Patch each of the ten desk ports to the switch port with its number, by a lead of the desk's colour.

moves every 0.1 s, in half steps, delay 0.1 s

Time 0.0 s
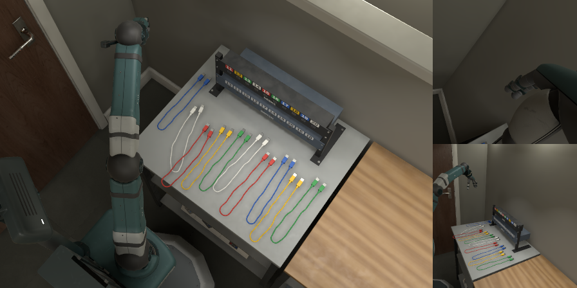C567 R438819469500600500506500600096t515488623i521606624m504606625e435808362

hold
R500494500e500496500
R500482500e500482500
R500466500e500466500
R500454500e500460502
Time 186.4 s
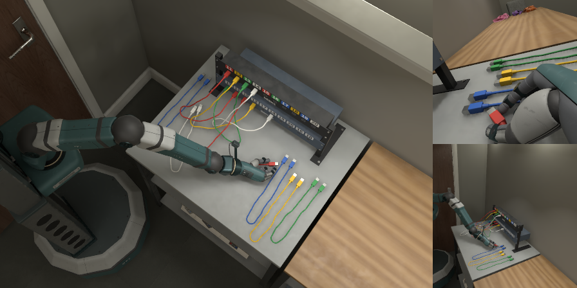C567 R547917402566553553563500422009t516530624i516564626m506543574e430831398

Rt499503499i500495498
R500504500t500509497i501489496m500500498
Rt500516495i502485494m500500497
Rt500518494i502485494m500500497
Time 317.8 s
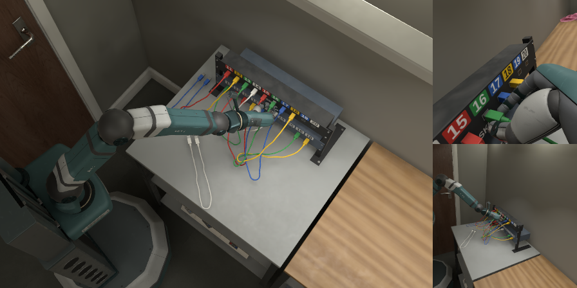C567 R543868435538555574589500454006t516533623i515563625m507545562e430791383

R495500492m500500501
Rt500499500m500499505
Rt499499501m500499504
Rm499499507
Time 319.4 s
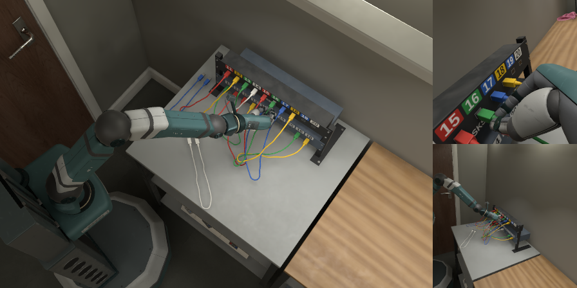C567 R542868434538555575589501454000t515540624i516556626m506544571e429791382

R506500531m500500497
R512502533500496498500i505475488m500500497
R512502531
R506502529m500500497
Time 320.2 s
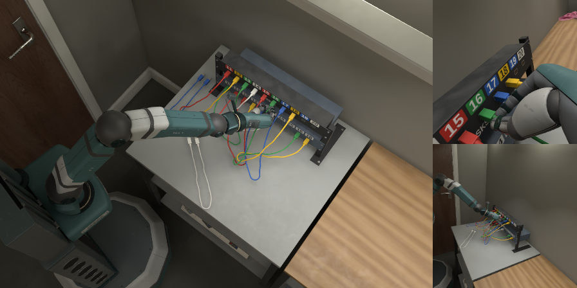C567 R543868436538555575589500455000t515540624i516556626m506544564e430791383

R503504514500498500500t502520491i504478490m500501500
R502504502500500500500t501508496i502490495m500500504
R502504500t501494499i500503499m500499509
R502502500500500498500t500490500i499508500m500499506
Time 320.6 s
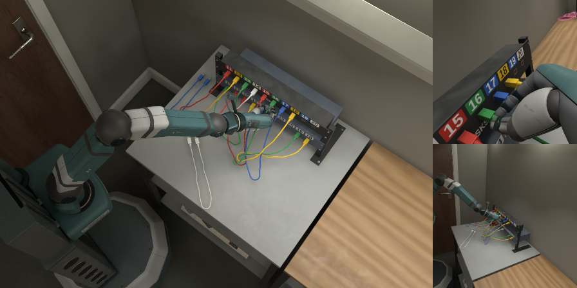C567 R543868435538555575589500454000t515539624i516556625m506544566e429791382

R496496494t500489500i499509500m500500502
R491488485500502500500t500493501i499508501m500500502
R484478477i499503500
R474472474500502502500t500500501i500499500m500500502
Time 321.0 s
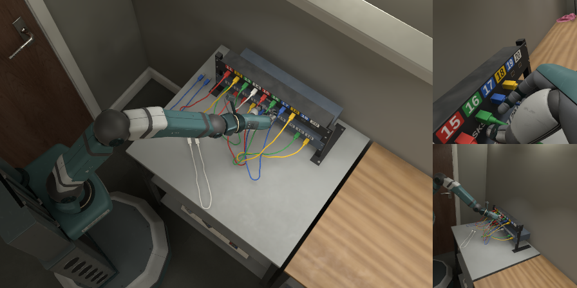C567 R542866433539554574588500453011t515529624i515566626m506543572e428790382

R454470472500502504500t500501500m500500502
R432470471498500506500i500499500
R418472470498500506500
R410476473497500508500
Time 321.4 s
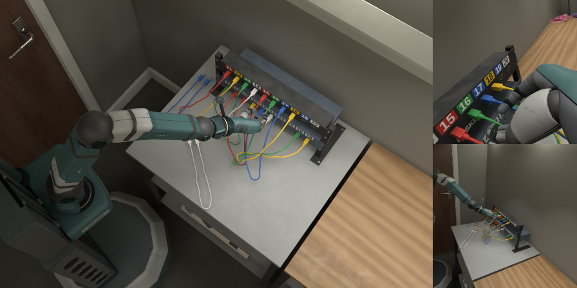C567 R531860427539556573588502452009t515529624i515564625m506543574e419783377

R408478473497500508500
R410478475497500508500
R421482478497500508500
R439486483
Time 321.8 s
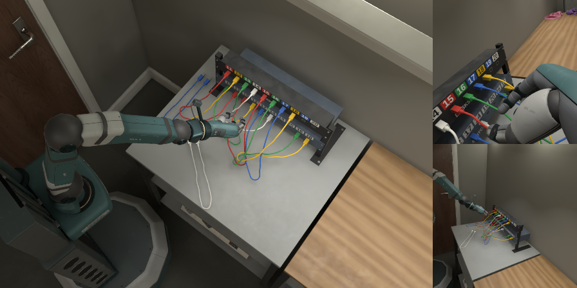C567 R510855420536559572588506452009t515529624i515564625m506543574e398774370

R457490491500500504500
R470494494500500504500
R484496497
hold
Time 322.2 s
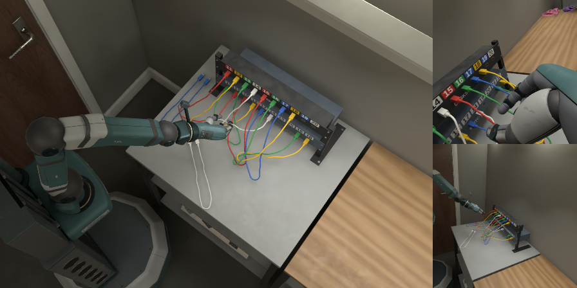C567 R503854418534560572587508452009t515529624i515564625m506543574e391772368

hold
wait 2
R500502500
Re508490503
Re512482505
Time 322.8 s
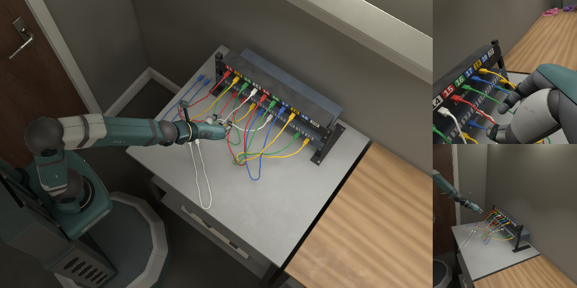C567 R503854418534560572587508452009t515529624i515564625m506543574e391772368

Re516478505
Re517478507
Re521474508
R500502500e523470510
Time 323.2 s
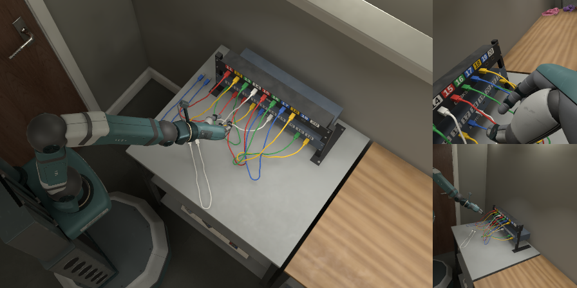C567 R503854418534560572587508452009t515529624i515564625m506543574e394768369

Re527468510
Re529468510
Re531468510
Re531468512
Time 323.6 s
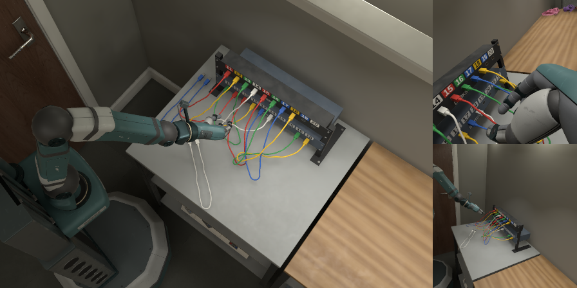C567 R503854418534560572587508452009t515529624i515564625m506543574e401760371

Re533468513
Re533470513
R500500500e533472513
Re533472513
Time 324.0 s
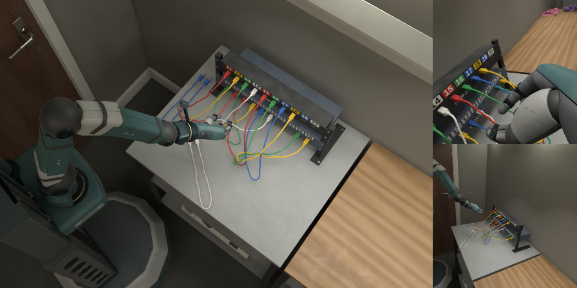C567 R503854418534560572587508452009t515529624i515564625m506543574e408754374

Re533474513
Re533476513
Re531478510
Re527480510
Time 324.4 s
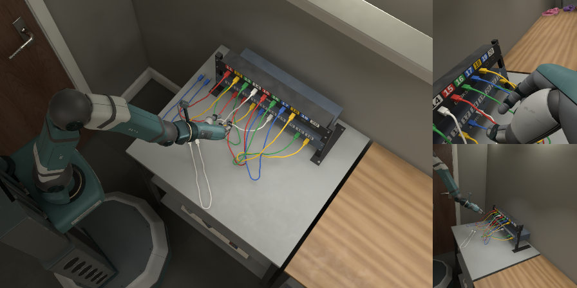C567 R503854418534560572587508452009t515529624i515564625m506543574e413750376

R500498500e521486508
Re513488507
hold
Re506496502
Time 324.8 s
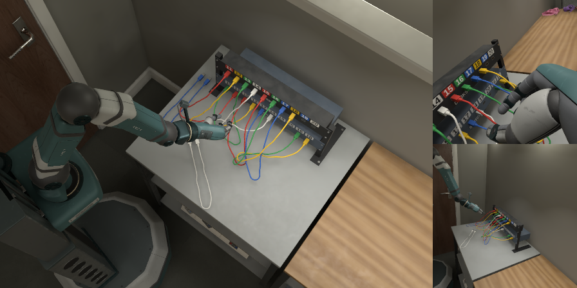C567 R503854418534560572587508452009t515529624i515564625m506543574e419746378

hold
hold
hold
hold
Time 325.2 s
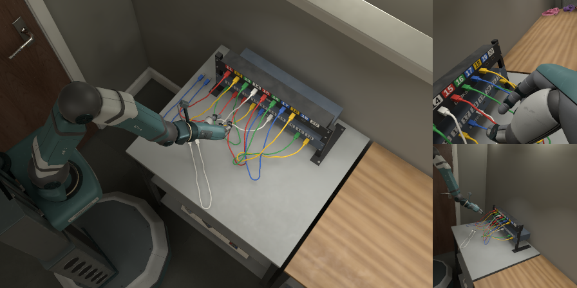C567 R503854418534560572587508452009t515529624i515564625m506543574e419746378

R488520499498498500500t500496500i500504500
R474544500498496498500
R462570501498496498500
R452588500498494498500
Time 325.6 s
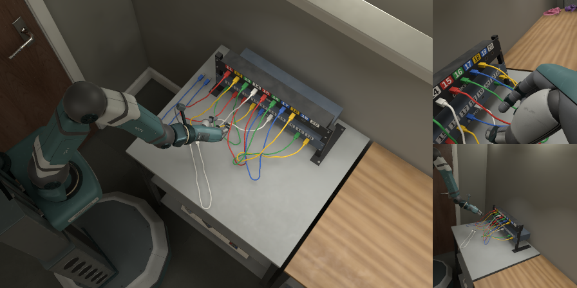C567 R500860418533560572588507454014t515526624i515568625m506543574e422747379

R446596498498494498500
R446598498498494496500
R446598500498492496500
R446598502496492498500
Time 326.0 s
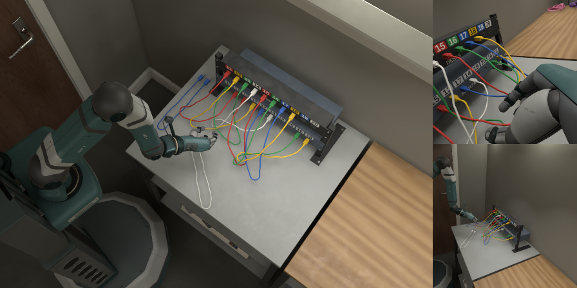C567 R489880418532561573590504457015t515525624i515568625m506543574e435760386

R446598502498492498500
R450596502498492498500
R460582505498492498500
R469564506498494498500
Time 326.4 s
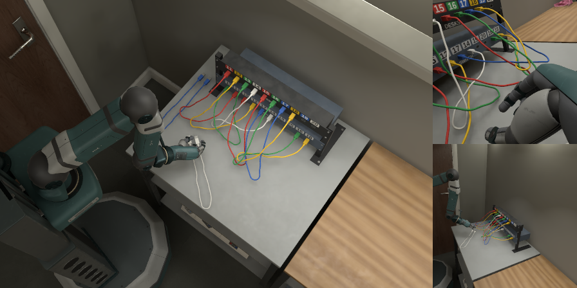C567 R477902419529562573593501463015t515525624i515568625m506543574e449785396

R479544506500496498500
R486532505500496498500
R492518503
hold
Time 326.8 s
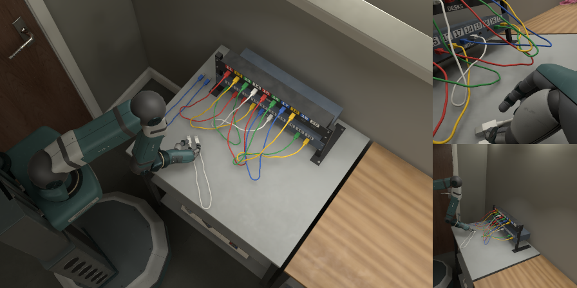C567 R474910420528562574594499465015t515525624i515568625m506543574e452795399

hold
hold
R514506499500502502500
R526514498500504502500
R530520498
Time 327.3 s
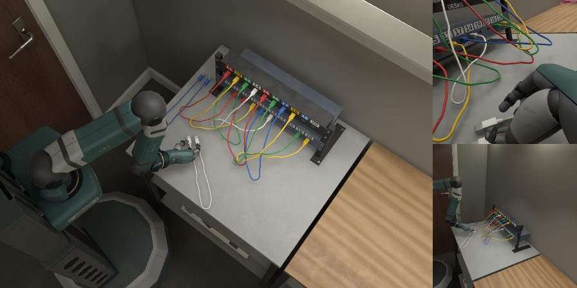C567 R475910420528562574594500465015t515525624i515568625m506543574e452795398

R524524498500502500500
R514522499500502500500
R506520498
R500512506500498500500
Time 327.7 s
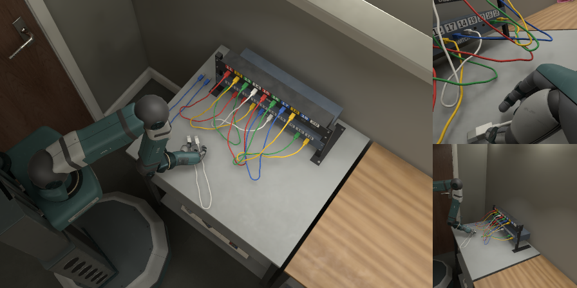C567 R480915420529562573593500463015t515525624i515568625m506543574e454800397

R497504514500496500500
R494502520500496500500
R494502520500494500500
R497504514
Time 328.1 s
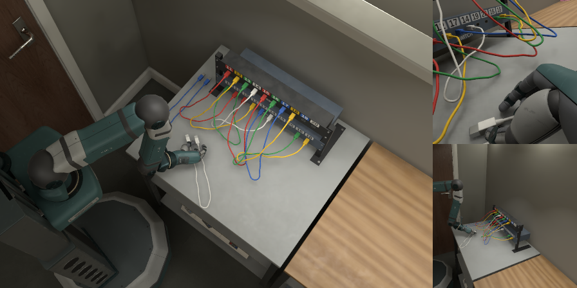C567 R479916422527562574594500465015t515525624i515568625m506543574e453800399

R499506508
hold
hold
R500504502t498499500
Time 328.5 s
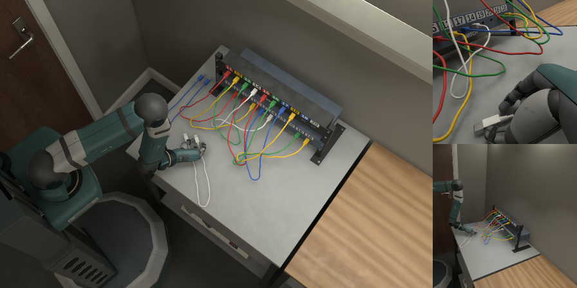C567 R479917424526562574594500467015t516526624i516568625m506543574e453801400

Ri499500500
R500504504
R499504508500498502500
R499504508t497498500
R499504508
R500504506500498500500
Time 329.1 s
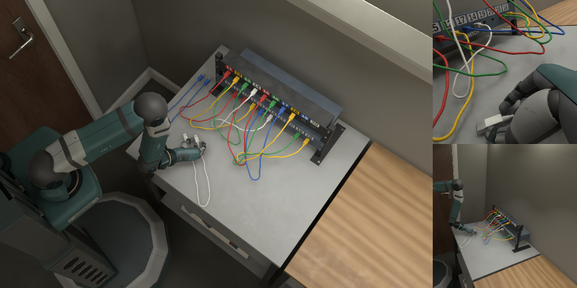C567 R478917425525562575594501467015t515526624i515568625m506543574e452800401

hold
Rt498497501
hold
Rt499502501i500495500
Rt499504500
Rt499505500i500494500
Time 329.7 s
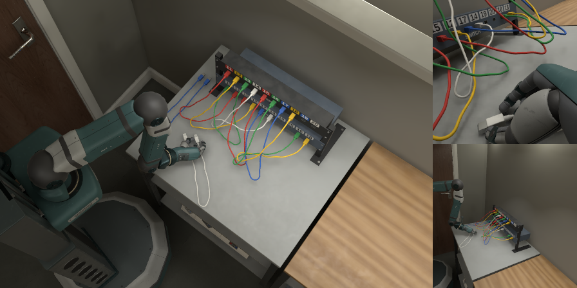C567 R478917425525562575595500468014t516526625i515568626m506543574e452800401

Rt499506500i500494500
Rt499505500i500494500
Rt499506500i501493500
Rt499506499i501492499
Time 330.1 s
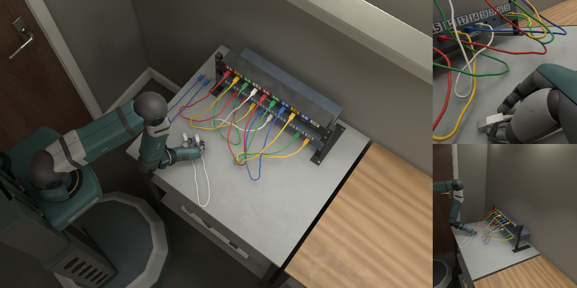C567 R479917426525561575595500468007t516531625i515563626m506543574e452800401

Rt499507497i501491497m500500499
Rt500514495i502486495m500500497
Rt501520492i503482492
Rm500500497
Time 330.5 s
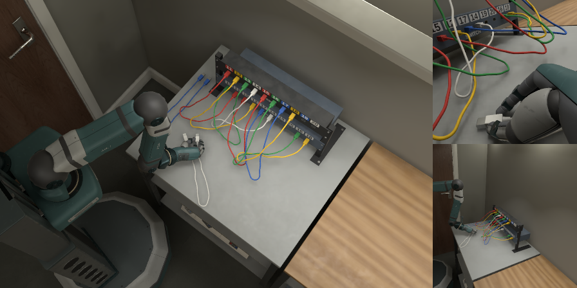C567 R478917426525562575595500468003t517533625i516559626m506543573e452801401

Rt500519493i502483493m500500497
Rm500500497
Rm500500497
hold
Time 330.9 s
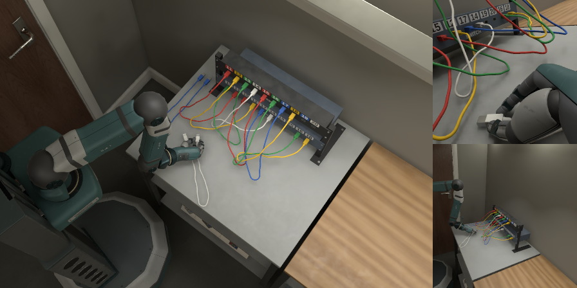C567 R478917426525562575595500468001t517534624i516558625m507544569e452801401

Rm500500497
hold
R500500498m500500497
R498486498
R498466498
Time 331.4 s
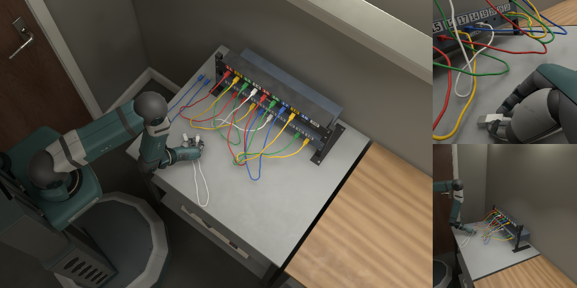C567 R478916425525562574595500468002t517534624i516558625m507544564e452799401

R498442500t499513496i502488496m500501498
R500424500t498509498i501493498
R500406500t499509498i501492498
R504396498502502500500
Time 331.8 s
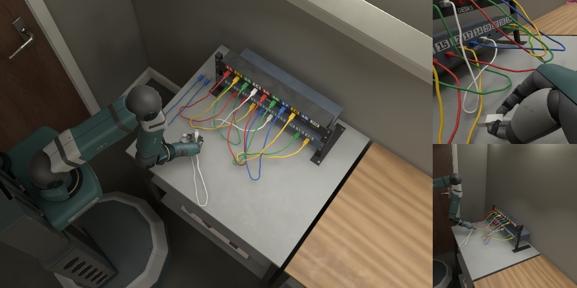C567 R478901425525562574595500468003t516534625i516559626m507545563e447783399

R519396487502506498500
R538404475502510498500
R559424460502516498500
R574444448502520500500
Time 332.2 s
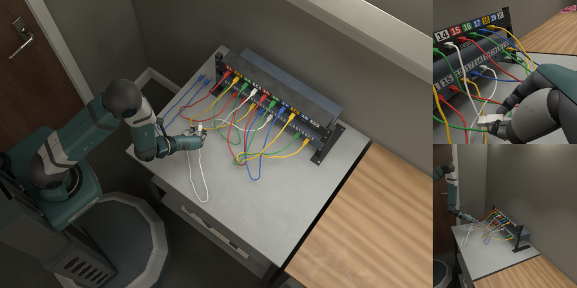C567 R484883422530561574593500463003t516534625i516559626m507545562e439767392

R585458440500520500500
R589464439500520500500i502490497
R591472441500520498500t501512496i502488496
R597482443502518498500t501514495i502487495
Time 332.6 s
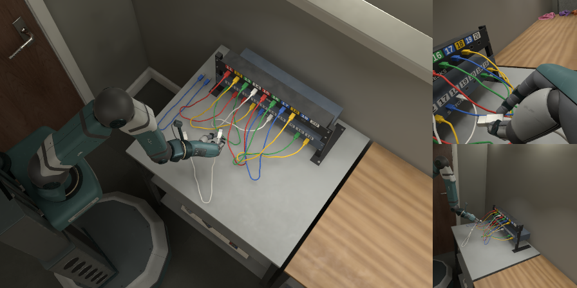C567 R502874410540560569586501450003t516534625i516559626m507545562e436759381

R602500452500516498500t501515495i502485495
R606512458500514498500t501517494i503484494
R607524464500512498500t501519493i503482493
R607530468500510498500
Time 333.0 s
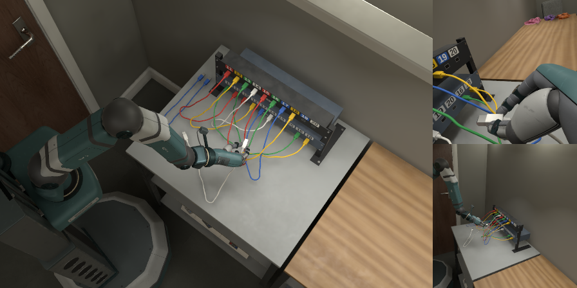C567 R526875400548559565580500440002t516535624i516559626m507545562e443765375

R606534474500508500500
R604536482502506500500
R594544509502502498500
R579552538500496498500
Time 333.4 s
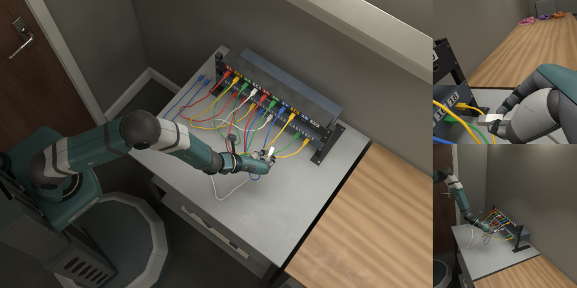C567 R545881397551558564578501437002t516535624i516559626m507545562e450775374

R557556567500490498500
R538554583500488498500
R524544578502490498500
R517532564502492498500
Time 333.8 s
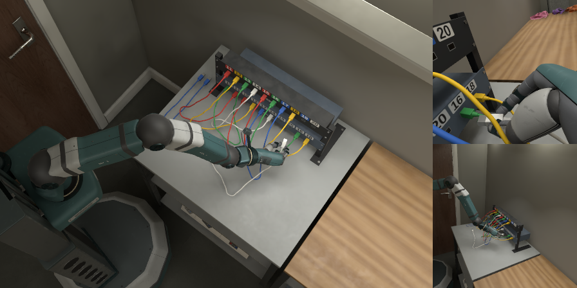C567 R557893413547557568582500443002t516535624i516559626m507545562e458794381

R516518547500494500500
R515508533500496500500t500513496i502486495
R509502517t500508497i502491497
R502502506
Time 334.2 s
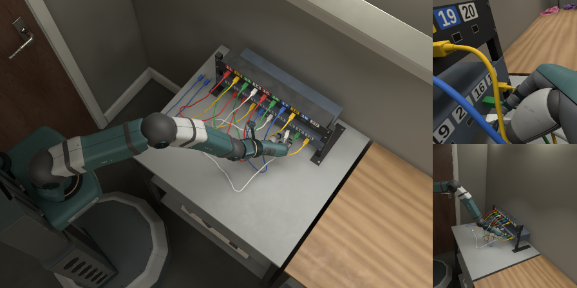C567 R560895420545557569584500446002t516534624i516559626m507545562e458799384

hold
R500500500
hold
R500498500501502508500
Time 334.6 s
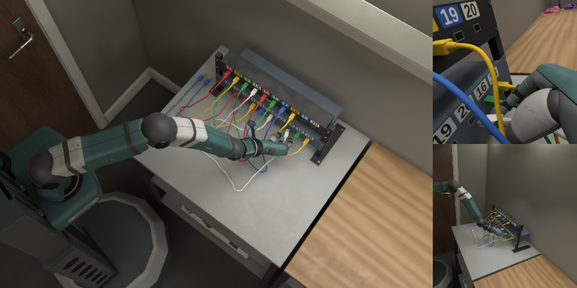C567 R560895420545557569584500446003t516533624i516558625m507545562e458800384

R500498500503504514500
R500498502505504518500t500511497i501490497
R500500502504506520500t500510497i501491497
R500498500503506516500
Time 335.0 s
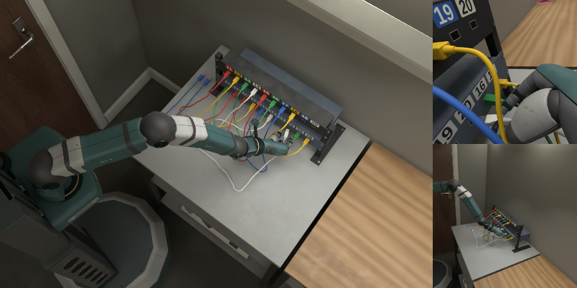C567 R560895421541559570582510444003t516534624i516558625m507545562e458798384

R500498498501504512500
hold
R500500500
hold
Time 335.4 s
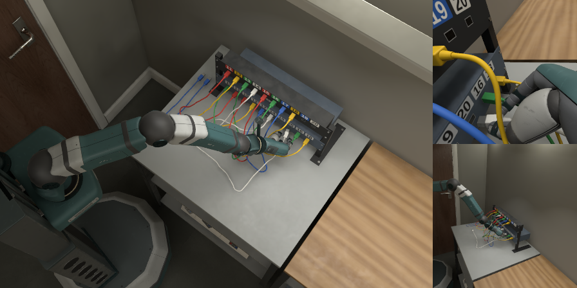C567 R560895421538561570580517442003t516534624i516558625m507545562e458796384

hold
R502498504500500502500
R505498508
R507500509
R508500507500500500500
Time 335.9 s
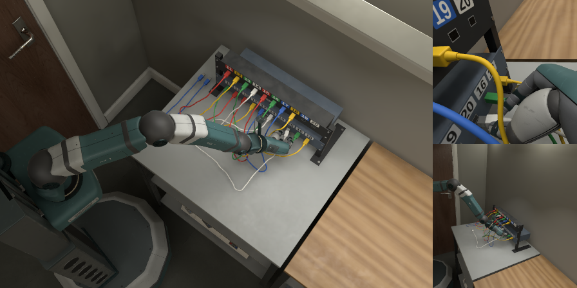C567 R560895422537561570580518442003t516534624i516558625m507545562e458797384

R508500505
R506500502
R504502502
R504500502
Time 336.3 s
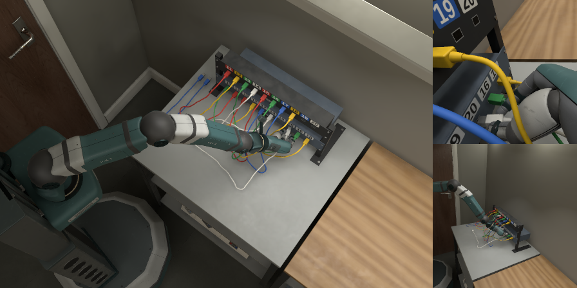C567 R562895423537561570580518442003t516534624i516558625m507545562e458798385

R504500506t500511497i501490497
R506500506500500500500t500510498i501491498
R504500506t502512497i502489497
Rt503513496i502487495
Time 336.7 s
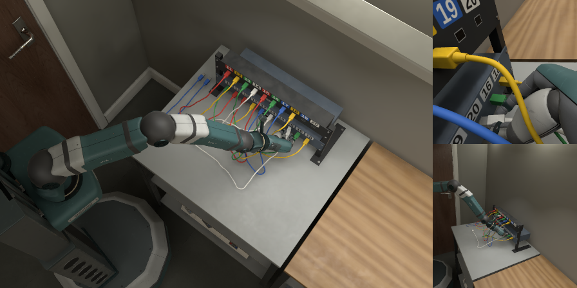C567 R562895424537561570580518443003t513534624i516558626m507545562e458799385

Rt503516495i502485494
R502500502t504518495i503484494
Rt504519493i503482493
Rt504520493i503481493
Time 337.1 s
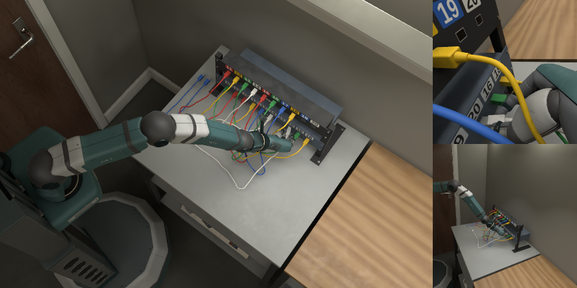C567 R562895424537561570580518443002t513534624i517558626m507545562e458799385

R500496504
R498494506500498500500
R497496510
R497498512
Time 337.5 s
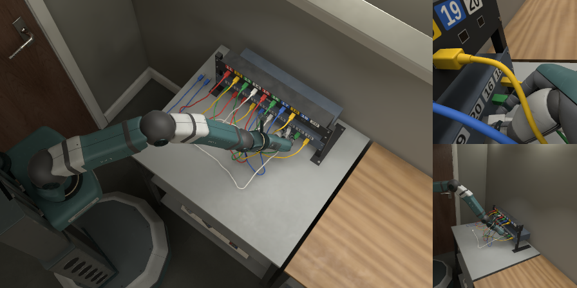C567 R562894424536561570580518443001t513535624i516558626m507545562e458798385

R495500514500498500500
R495500514
R497498516500498500500
R499498516
